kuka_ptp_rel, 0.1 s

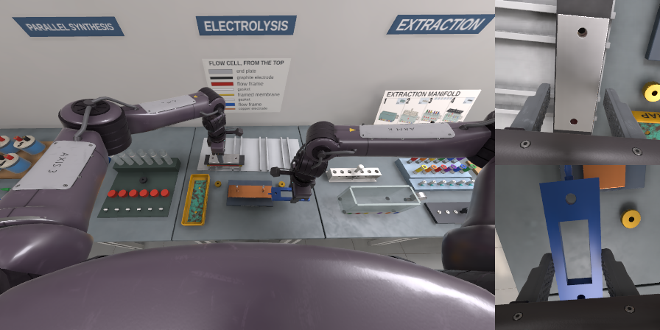R joints 92 46 -113 121 -70 -10 74, 369 -170 967, 0 0 -100, 100 -2 0, 49. L joints 83 17 -106 62 -71 2 46, 571 117 931, 0 0 -100, -100 1 0, 57. Torso joints 848. Base. Head 0 57. Camera 126 -2 1545, 54 0 -84, 0 -100 0

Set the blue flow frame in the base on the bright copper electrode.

R: PTP_REL {A1 0.01, A2 -4.61, A3 0.39, A4 -2.55, A5 0.11, A6 1.03, A7 2.23}
R: GRIP(42.6)
L: PTP_REL {A1 -0.02, A2 0.05, A3 0.01, A4 0.12, A5 0.03, A6 -0.07, A7 0.06}
